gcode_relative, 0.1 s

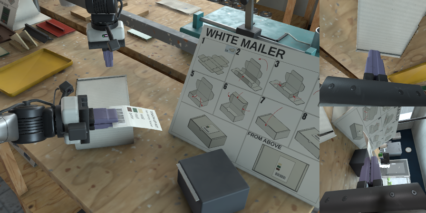R 481 -216 146, 93 36 -11, 10 4 99, 0. L 414 19 153, 0 0 -100, -96 -28 0, 0. Base. Camera 660 -738 604, -11 78 -62, 99 13 0

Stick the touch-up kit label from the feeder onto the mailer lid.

T1 G91 G1 X-18.2 Y17.3 Z-1.8 A0.0 B-0.1 C-0.7 S0.0
